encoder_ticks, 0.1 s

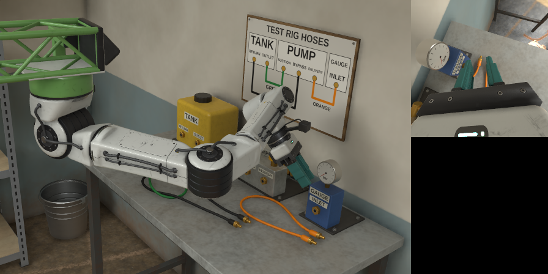R joints 59 85 -76 93 -134 98 78, 909 -223 180, 38 -51 -77, -80 -60 0, 30. Torso joints 389. Base. Camera 45 -1106 789, 48 79 -38, 86 -51 4
2718,3018,1178,3105,518,3164,2937,30,389,0,0,2048

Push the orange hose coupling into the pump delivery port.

2710,3010,1170,3097,508,3164,2950,30,389,0,0,2048
